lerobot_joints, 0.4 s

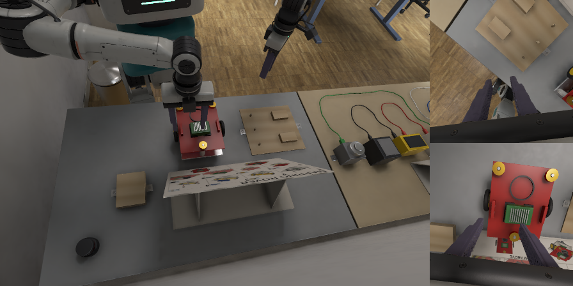R joints 105 13 -101 87 -77 83 85, 468 -13 165, 3 0 -100, 23 97 1, 75. L joints 107 78 -94 127 100 -98 -93, 340 331 183, 0 0 -100, 62 -78 0, 38. Torso joints 353. Base. Camera 813 -123 736, -40 25 -88, 37 93 10
{"right_j1.pos": 104.8, "right_j2.pos": 12.7, "right_j3.pos": -100.9, "right_j4.pos": 86.5, "right_j5.pos": -76.8, "right_j6.pos": 83.1, "right_j7.pos": 85.0, "right_grip.pos": 59, "left_j1.pos": 106.7, "left_j2.pos": 78.2, "left_j3.pos": -94.4, "left_j4.pos": 126.7, "left_j5.pos": 99.7, "left_j6.pos": -97.6, "left_j7.pos": -92.6, "left_grip.pos": 30, "t1.pos": 352.7, "forward.pos": 0.0, "left.pos": 0.0, "turn_left.pos": 0.0}

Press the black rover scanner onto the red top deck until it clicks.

{"right_j1.pos": 105.8, "right_j2.pos": 27.5, "right_j3.pos": -103.5, "right_j4.pos": 94.5, "right_j5.pos": -82.2, "right_j6.pos": 81.7, "right_j7.pos": 81.2, "right_grip.pos": 59, "left_j1.pos": 106.7, "left_j2.pos": 78.2, "left_j3.pos": -94.4, "left_j4.pos": 126.7, "left_j5.pos": 99.7, "left_j6.pos": -97.7, "left_j7.pos": -92.5, "left_grip.pos": 30, "t1.pos": 352.7, "forward.pos": 0.0, "left.pos": 0.0, "turn_left.pos": 0.0}
